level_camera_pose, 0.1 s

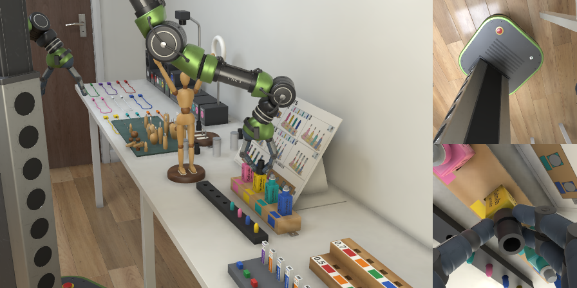R 132 582 1414, 7 100 -2, 98 -8 -20, 14, tips 0 -16 144, 12 15 146, -12 16 146. L -533 453 1779, 0 100 0, 100 0 1, 126, tips 0 75 145, 12 -74 147, -12 -74 147. Base. Camera 697, 0 34 94, 100 -1 0
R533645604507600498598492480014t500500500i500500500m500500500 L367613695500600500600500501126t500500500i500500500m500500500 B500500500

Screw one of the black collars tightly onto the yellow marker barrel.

R533645604505600495567493426001t500519492i500484494m500483493
